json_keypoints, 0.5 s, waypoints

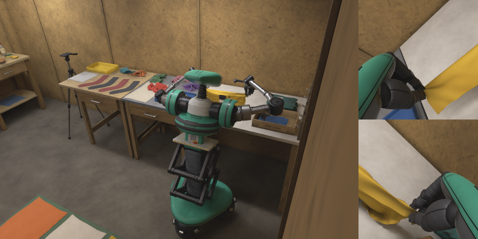R 561 -199 167, 12 2 -99, 98 14 12, 0, tips 14 36 126, 22 50 126, 1 51 127, -13 47 122, -27 49 109. L 560 191 166, 11 -1 -99, -98 15 -11, 0, tips 13 -42 125, 17 -51 126, 6 -45 63, -10 -43 56, -22 -42 51. Base. Camera -1395 -652 1164, 74 42 -53, 46 -89 -5
{"right": {"points": [546.2, -201.1, 286.3, 551.2, -199.9, 166.0, 570.8, -197.2, 168.5], "thumb": [14.2, 35.9, 125.8], "index": [22.1, 50.2, 125.6], "middle": [1.0, 51.4, 126.8], "ring": [-12.5, 47.1, 121.6], "little": [-27.2, 49.1, 108.7]}, "left": {"points": [546.5, 192.5, 285.0, 549.9, 192.4, 164.7, 569.5, 189.5, 166.9], "thumb": [13.2, -42.2, 124.8], "index": [16.7, -51.1, 125.5], "middle": [6.3, -44.8, 62.9], "ring": [-10.4, -43.0, 55.8], "little": [-21.8, -41.6, 51.0]}, "base": [0.0, 0.0, 0.000]}

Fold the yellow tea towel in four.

{"right": {"points": [590.4, -204.0, 349.9, 612.2, -200.3, 231.5, 631.3, -197.6, 236.8], "thumb": [19.4, 73.1, 107.7], "index": [18.5, 30.3, 116.8], "middle": [4.7, 38.8, 120.0], "ring": [-12.4, 47.1, 121.4], "little": [-27.6, 49.5, 108.7]}, "left": {"points": [590.0, 194.3, 348.5, 611.0, 192.1, 230.0, 630.1, 189.3, 235.1], "thumb": [19.1, -75.1, 108.1], "index": [23.3, -19.8, 108.0], "middle": [6.3, -44.6, 63.0], "ring": [-10.6, -43.3, 55.6], "little": [-21.4, -41.6, 51.0]}, "base": [0.1, 0.2, 0.000]}
